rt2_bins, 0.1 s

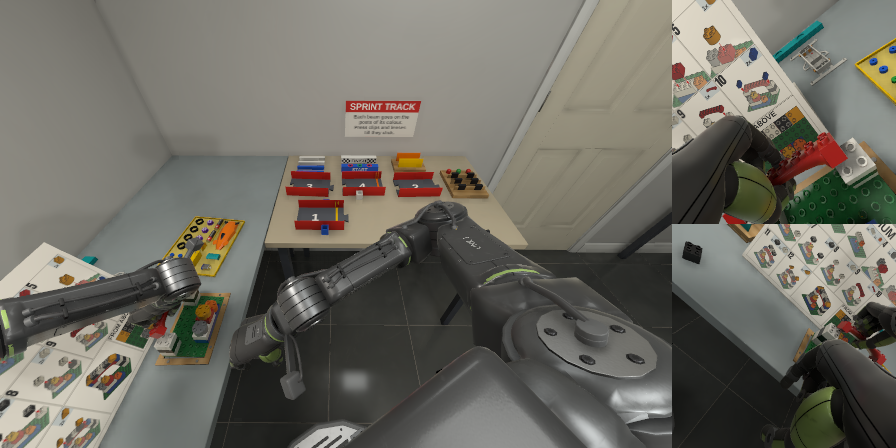R 309 9 888, -1 -1 -100, 40 92 -1, 27, tips 15 18 125, 15 76 125, 7 44 74, -10 40 66, -21 39 59. L 540 170 861, 7 2 -100, -52 -85 -6, 0, tips 15 -43 120, 17 -52 121, 7 -46 62, -10 -43 56, -22 -42 51. Base. Camera 95 -40 1440, 62 -36 -70, -50 -87 0

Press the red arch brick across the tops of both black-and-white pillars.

0 128 128 128 128 128 128 182 128 128 128 128 128 128 128 128 128 128 128 128 128 128 128 128 129 127 131 127 128 255 128 128 128 128 128 128 128 128 128 128 128 128 128 128 128 128 128 128
